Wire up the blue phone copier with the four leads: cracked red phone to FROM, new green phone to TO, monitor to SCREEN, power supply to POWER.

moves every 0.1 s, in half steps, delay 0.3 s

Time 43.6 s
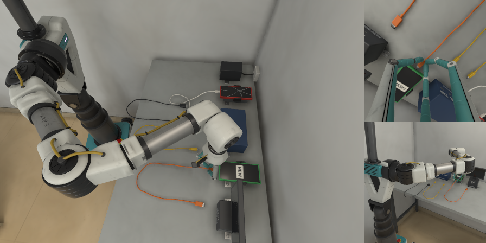C558 R517678313495600501491498600006t500488699i502505699m491507698e431599286

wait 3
R501498502500492500500
R504500500500484500500
R506500499
R506500499500490500500
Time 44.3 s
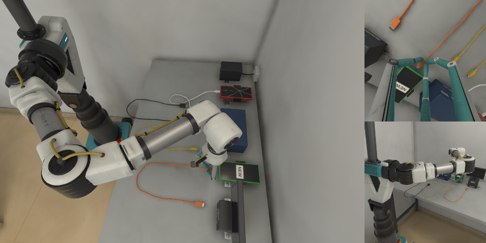C558 R517678313495600502493498600006t500488699i502505699m491507698e431599286

R506498499
R504496500
R505496502
R505496502
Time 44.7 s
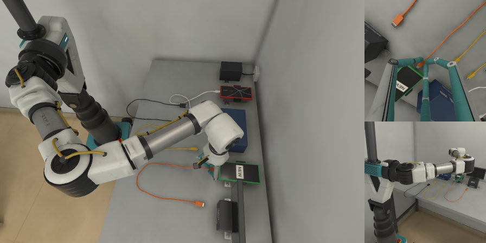C558 R518678312495600501486498599006t500488699i502505699m491507698e432600287

R505498502
R505498502
hold
R503496501
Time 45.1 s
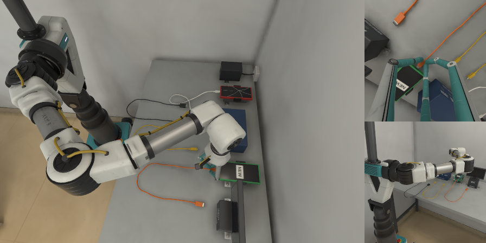C558 R519678312495600502486498599006t500488699i502505699m491507698e433600288

Rt500510497i491490495m507493497
Rt500511496i489490494m508493496
Rt500512496i488489494m509492496
hold
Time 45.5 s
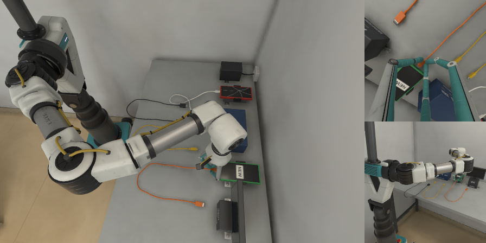C558 R519679312494600501486498599006t500488699i502505699m492507698e434600288

Rt500513496i486488493m511491495
R503496501t500517493i481485489m516488492
R505496502t500518493m517488492
R507496501i481484489
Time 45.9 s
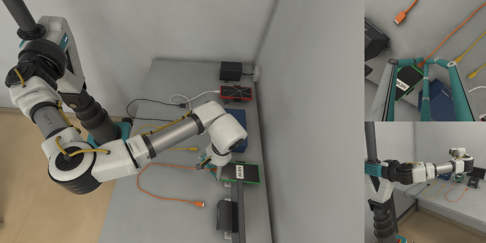C558 R519679312494600501486498599006t500488699i502505699m492507698e434600288

R510496502t500516495e511496510
hold
hold
hold
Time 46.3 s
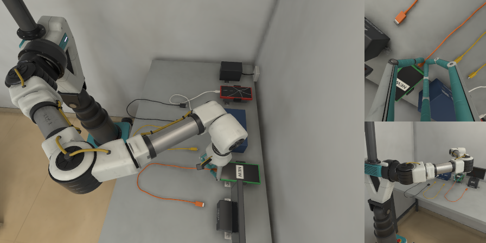C558 R520679312494600502486498599004t500490698i502506699m494507697e434600289

hold
R500496504t500514495i481484489m514488493
R493496503t500512496i483485490m512489494
R485496505t500511496i484486491m510490495
R480496505i486487492m510491496
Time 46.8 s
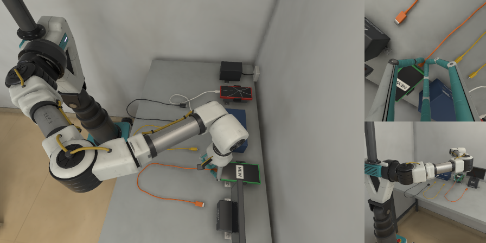C558 R520679312494600501486498599004t500490698i502506699m494507697e435599289

R478494506500502500500t500511497i488488493m510492496
R482492504500504500500t500510497
Ri489489493m510493495
R492492502t500509497
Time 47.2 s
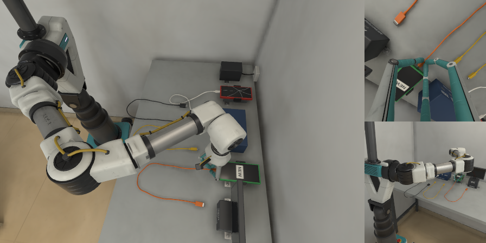C558 R519679312495600501486498599004t500490698i501505699m492506698e433599288

hold
Rm509493496
Ri490489494
hold
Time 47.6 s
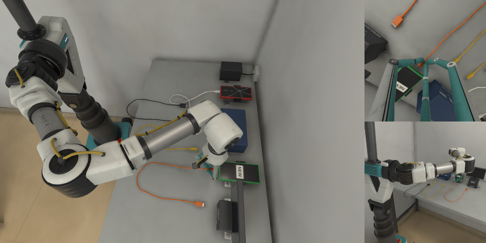C558 R517678312495600502487498599004t500490698i501505699m492506698e431599286

hold
hold
hold
hold
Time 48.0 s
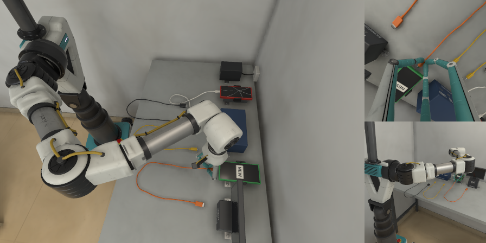C558 R516678312495600502488498599004t500490698i501505699m492506698e431599286

R502498504498506501500
R506498504499510503500
R510498502
R510498502
R507496501
R507496501
R507496501
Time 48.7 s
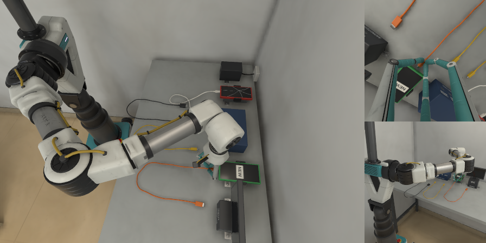C558 R517678313494600501490498600004t500490698i501505699m492506698e432599287

R507498501499500498500
R505498502
R505496502
R504496500
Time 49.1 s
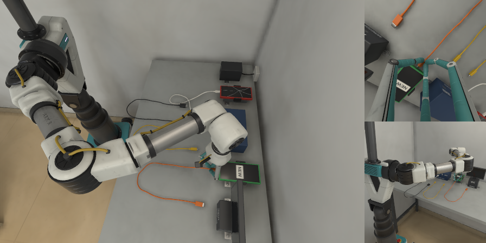C558 R519678312493600502492498600004t500490698i501505699m492506698e434599288

hold
hold
hold
hold
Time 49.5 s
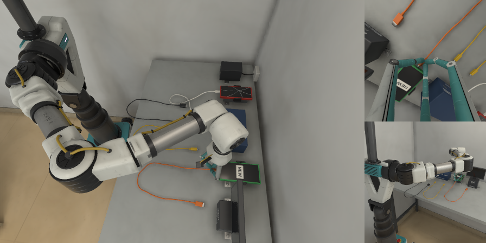C558 R520678312494600501492498600000t500492698i501503699m493503697e434599289

hold
hold
hold
R504496503t500510497i486491493m510495496
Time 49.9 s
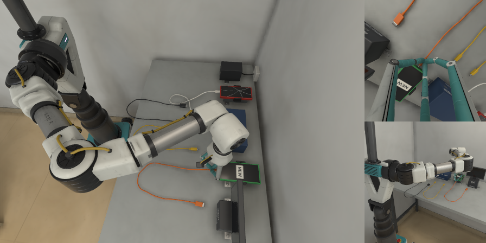C558 R520678312494600501492498600000t500492698i502502699m493503697e434599289

R505496502t500514495i481488490m515492493
R508496503
R510496502t500514494i480488489m515492493
hold
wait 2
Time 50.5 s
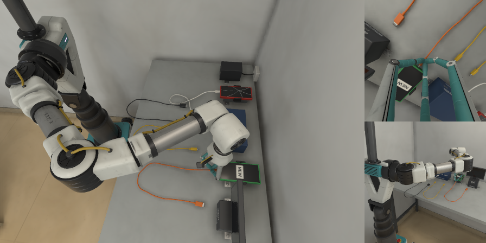C558 R520678312493600501492498600000t500492698i503502699m495503697e435599289

hold
hold
R498496505t500512495i480488490m511493495
R492496506t500511496i482489491m509494496
R486496507t500510497i483490492m508495497
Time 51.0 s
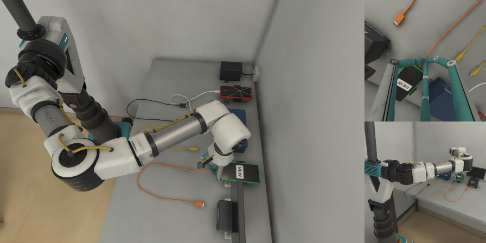C558 R521678312493600501492498600000t500492698i504503699m496503696e435599290

R480496505t500510497i485491493m507495497
R478496506500494500500t500507497i488493494m505497498
R480496505502488499500t500505498i491494496m502499499
R486496504502488499500
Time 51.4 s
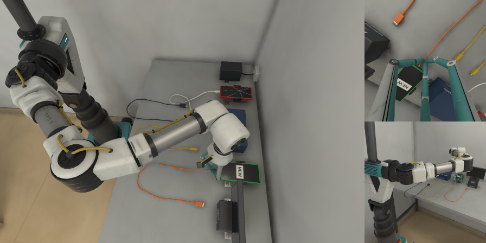C558 R520678312494600501492498600000t500492698i503502699m495503696e434599289

Ri492495496
R495496503500496500500
hold
hold
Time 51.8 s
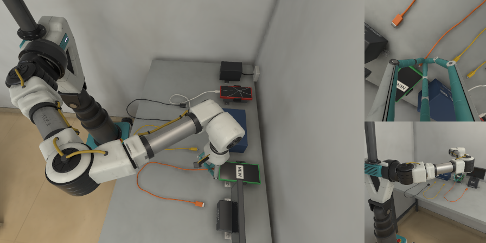C558 R518678313494600502488498599000t500492698i503502699m494503697e432600287

hold
R478504501499504498500e486496489
R458512500498508496500
R442518499497512495500t500504499
R436522499498514492500
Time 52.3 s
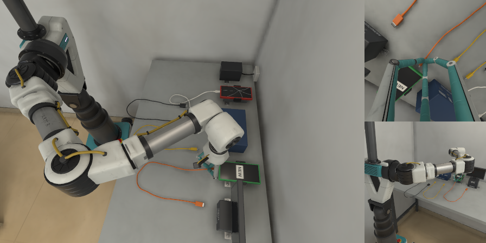C558 R517678313494600502486498599000t500492698i502502699m493503697e432600287

R443526500499514494500
R453530502499512494500
R466528503498508496500
R479526503
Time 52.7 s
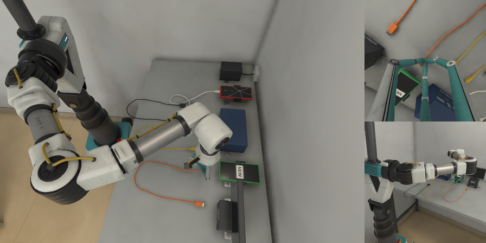C558 R511680312497600501491499600000t500492698i502502699m493503697e426600282

R488518503t500503499i495496497m501500500
Rt500502499i496497498m500501500
Rt500503499i495496498m502500500
Rt500504499i494495498m504498499
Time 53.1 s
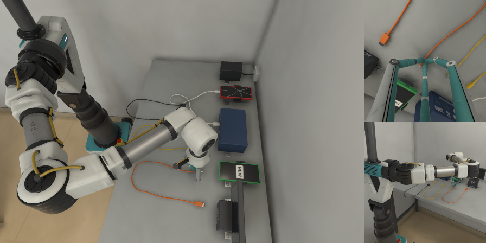C558 R505685312499600500496500600000t500492698i502502699m493503697e420602278

Rt500505499i493495497m506497498
Rt500506498i492494496m508496497
R498498501t500507498i490493496m509496497
hold
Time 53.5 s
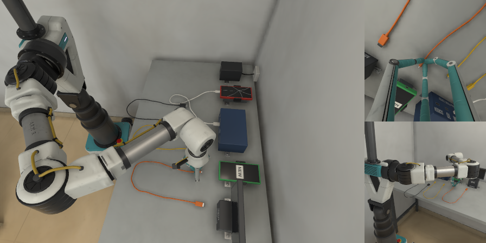C558 R504686313500600500496500600001t500492698i501502698m491504698e420602278

hold
hold
R498498501
hold
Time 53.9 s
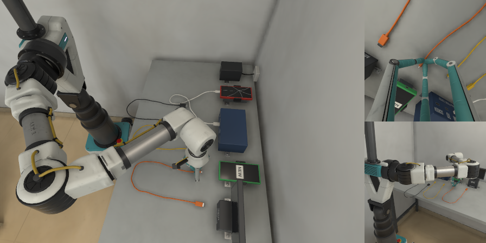C558 R504685313500600500496500600000t500492698i501502698m492504697e420602278

hold
hold
Ri491493495m507496497
hold
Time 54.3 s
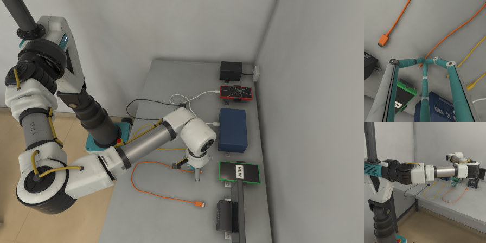C558 R505685312500600500496500600000t500492698i501502698m493504697e420602278

hold
hold
Ri492493496
Rt500506498i494494496m505497497
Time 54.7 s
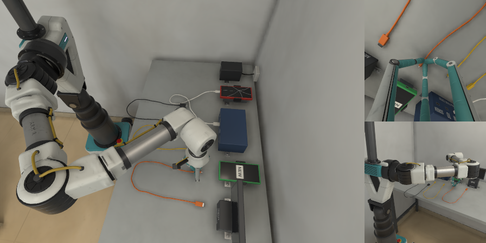C558 R505685312499600500497500600000t500492698i501502698m492504697e420602278

Rt500498500i503500499m498501500
Rt500489501i515506501m490506502
Rt500486501i519509502m487508502
R499496503t500488501m490506502
Rt500495501
hold
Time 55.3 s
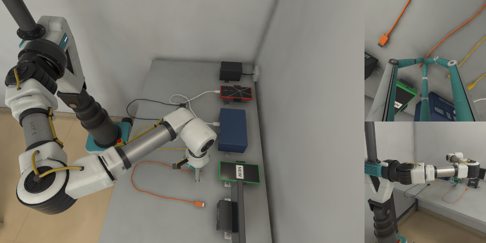C558 R505685312499600500496500600007t500488698i506503697m489505698e420602278

Rt500501500
R496496502
R496492502i499500500m501500500
R496482502
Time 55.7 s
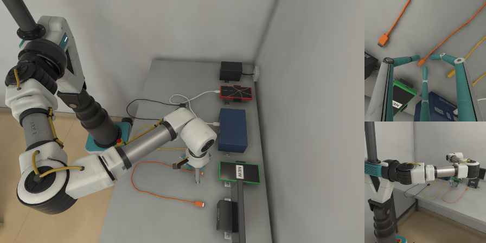C558 R505685312499600500496500600033t500477700i521511699m480511700e420602278

R496466502
R497450504500506500500
R499438503500516500500
R499436503500524500500
R500438500500524500500
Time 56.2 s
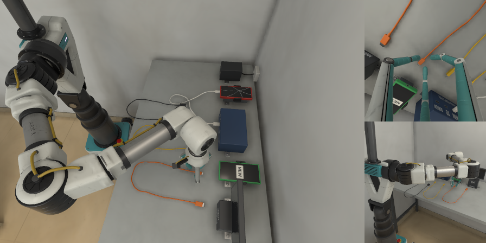C558 R504683312499600500496500600032t500478699i520511699m480511699e419602278

R500446500500518500500
R498456501
R499466503
R499476503
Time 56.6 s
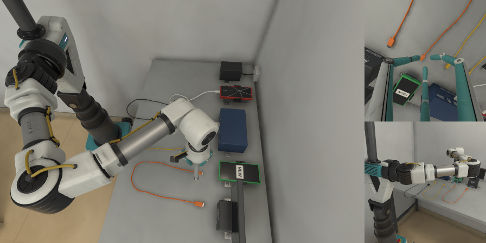C558 R505674312500600500507500600032t500478699i520511699m480511699e419599278

hold
hold
hold
hold
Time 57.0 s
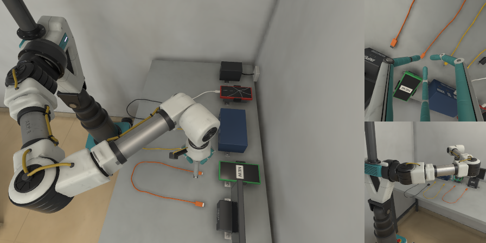C558 R505669312500600500510500599032t500478699i520511699m480511699e419598278

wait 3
R504530500499514498500
R508560498499524498500e505514502
R508580498499526498500
R508576498499520498500
R503564501
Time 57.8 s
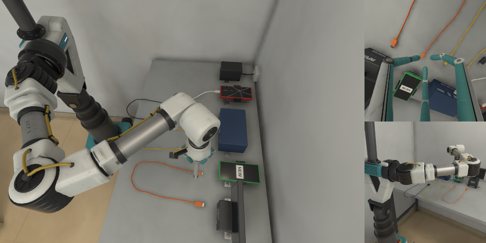C558 R505669312500600500511500599032t500478699i520511699m480511699e419598278

R500554500
R498546501
R499538503
R497524504
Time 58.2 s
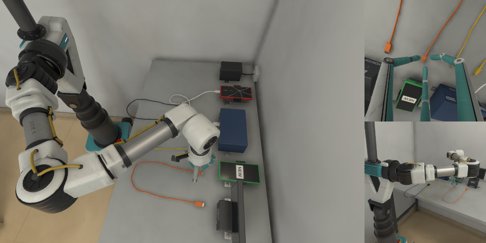C558 R507681312500600500523500597032t500478699i520511699m480511699e420601278

R497512504
hold
hold
Rt500502500i498500500m502500500
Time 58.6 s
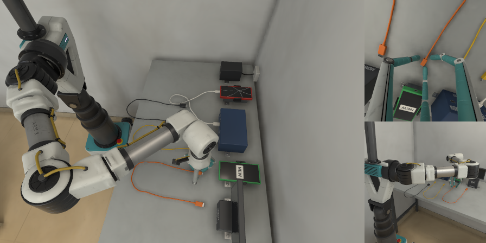C558 R507688312500600500524500597032t500478699i520510699m481511699e421603279

Rt500504500i496499500m504498500
hold
Rt500504500m504498500
Rt500504500i497499500m504498500
Rt500504500
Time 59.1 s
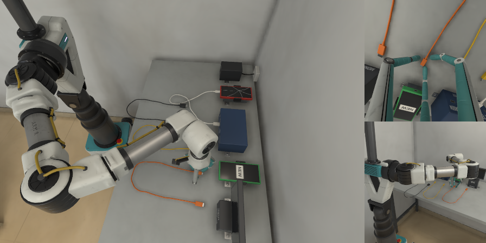C558 R507688312501600500524500597030t500479699i519510699m481510699e421603279

Rt500504500i497498500m504498500
Rt500504500
Rt500504500i497498500m503498500
Rt500505500i497499501m503498500
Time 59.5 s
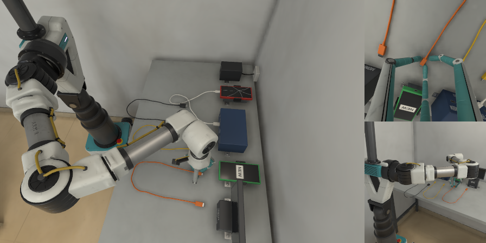C558 R507688312501600499524500597022t500482699i515509699m486508699e421603279

Ri497499501m503498500
Rt500501500i497498500m499500500
Rt500502500i499500500m501499500
Rt500506498i494497498m506496498
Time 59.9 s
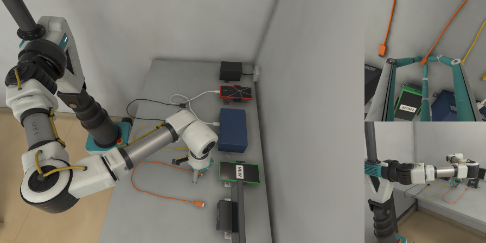C558 R507688311501600499524501597016t500484700i512507699m488507699e421603279

Rt500510497i489495496m512493496
R497506504t500512496i487492495m513492495
R497504504i490492496m509493496
R497498504i492491496m506492496
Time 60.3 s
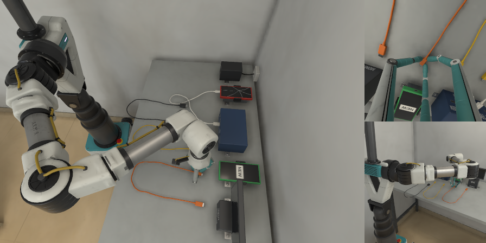C558 R507688312501600499524501597014t500485700i511506699m489507699e421603279

R498488505
R498478505m506492497
R497468504
R496462502t500508498i497493498m502494499
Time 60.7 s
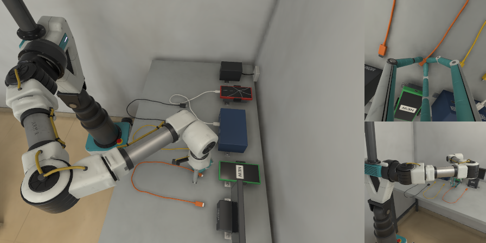C558 R507688311501600499524501597009t500486699i507506698m494506698e421603279

R496462502
R498468501i494495498m506495498
R499476503
hold
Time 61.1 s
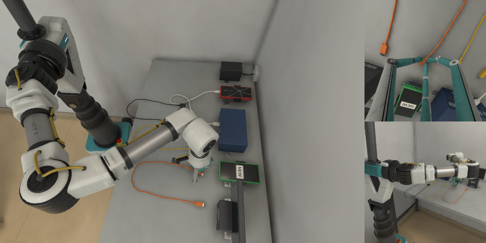C558 R507684312501600500524500597009t500486699i508506698m493505698e420602278

hold
hold
hold
R508492503501484502500e516492510
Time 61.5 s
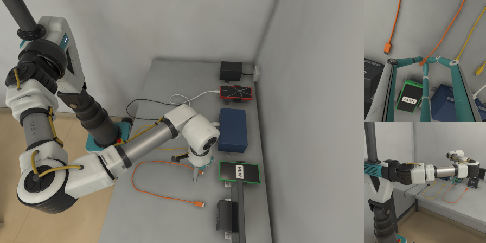C558 R507681312501600500524500597009t500486699i508506699m493506699e420601278

R518488505500470504500
R528486507501456506500
R530486508501452506500
R534486506500454504500
R534488506500462504500
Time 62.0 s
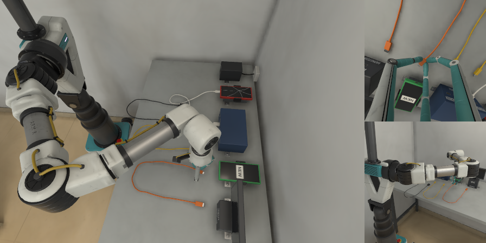C558 R508680312500600500518500598009t500486699i508506699m493506699e422600279

R537490505501474502500
R538494502500486500500
R527496501
hold
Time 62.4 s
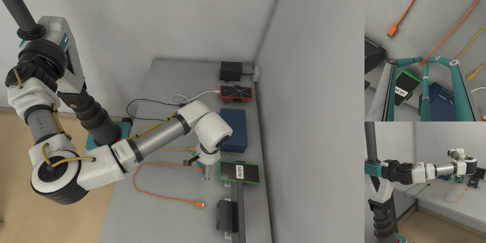C558 R513678313496600500494500600009t500486699i508506699m493506699e428600283

hold
hold
hold
hold
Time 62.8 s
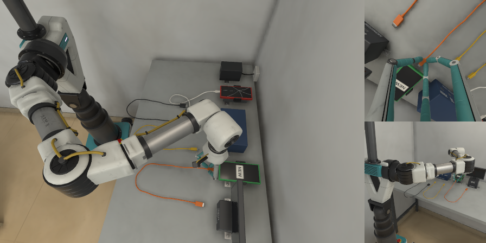C558 R518678312496600500488500599009t500486699i508506699m493506699e432600287

hold
R498496501
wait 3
R504498503
R505498502
R510498502
R509498500
R507496501
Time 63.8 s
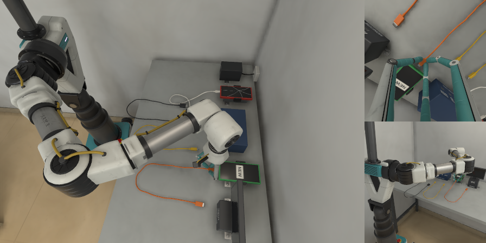C558 R518678312496600500488500599009t500486699i508506699m493506699e432600287

R507496501
R507496501
R507498501
R507498501
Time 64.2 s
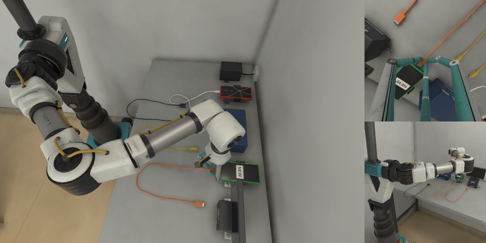C558 R520678312496600500488500599009t500486699i508506699m493506699e433600288

Rt500509497i492494496m506494497
Rt500510497i490493496
R503496501t500511497i489492495m508492496
Rt500511496i488491494
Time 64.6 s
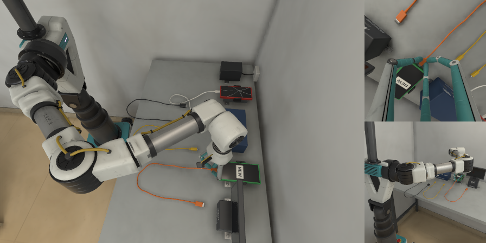C558 R521678312496600500488500599009t500486699i508506699m494506698e434600289

hold
hold
R505496502t500516495i482487492m514488493
R507496501t500517494i480486490m516487491
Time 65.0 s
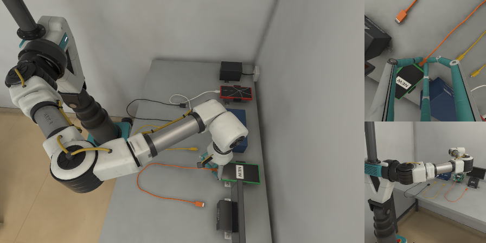C558 R521678312496600500488500599009t500486699i508507699m495506698e434600289

R510496502
R512496501t500518494i479486490m514486492
Ri480487491
Rm513486493
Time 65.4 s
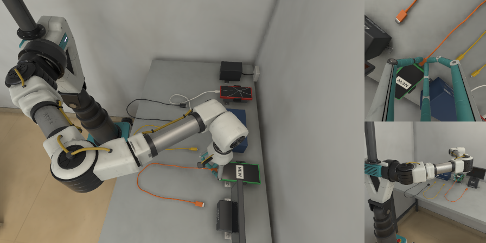C558 R521678312496600500488500599008t500487699i508507699m496506698e435600289

Rt500517494i479487490
hold
hold
R510494502t500519493i475484487m515484491
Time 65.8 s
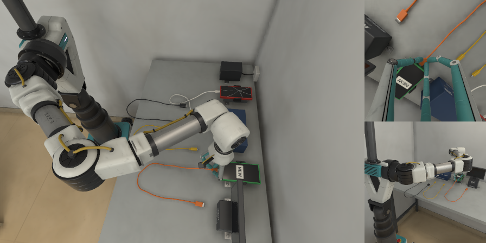C558 R522678312495600500488500599008t500487699i509507699m497507697e435600290

R512494503
R514494502t501520493m515483491
R517496503i476485488
Ri475484487
hold
